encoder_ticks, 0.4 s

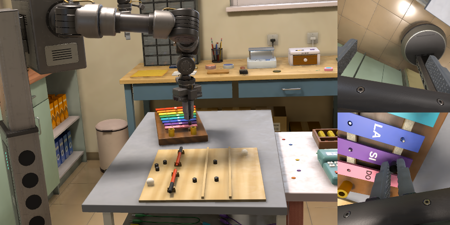R joints 85 33 -110 98 -67 -8 -122, 502 -254 877, 0 0 -100, 99 11 0, 12. L joints 130 38 -124 109 -73 26 136, 498 308 1156, 0 0 -100, -34 -94 0, 110. Torso joints 811. Base. Camera -386 -1871 1413, 43 86 -27, 89 -46 -7
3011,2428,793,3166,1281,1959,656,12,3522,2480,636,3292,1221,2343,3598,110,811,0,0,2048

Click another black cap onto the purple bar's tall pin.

2990,2422,787,3143,1299,1948,639,0,3520,2478,635,3289,1221,2343,3597,110,811,0,0,2048
